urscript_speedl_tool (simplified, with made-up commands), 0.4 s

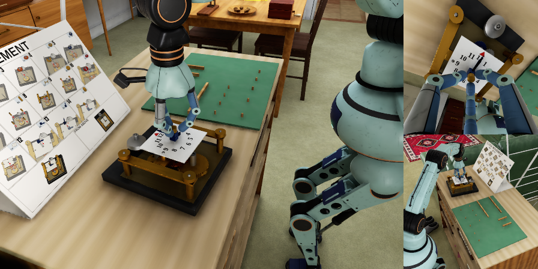R -63 369 509, 0 100 1, 40 -1 91, 19, tips 0 -17 146, 17 9 146, -15 8 145. Base. Camera 500, -1 61 79, 100 1 0

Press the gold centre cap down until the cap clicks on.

speedl(in_tool([0.000, 0.000, -0.038, 0.00, 0.00, 0.00]), a=5)
rq_move(214)
set_thumb([0.000, -0.005, 0.002])
set_index([0.000, 0.000, 0.000])
set_middle([-0.003, 0.001, 0.002])
set_base([0.000, 0.000, 0.000])
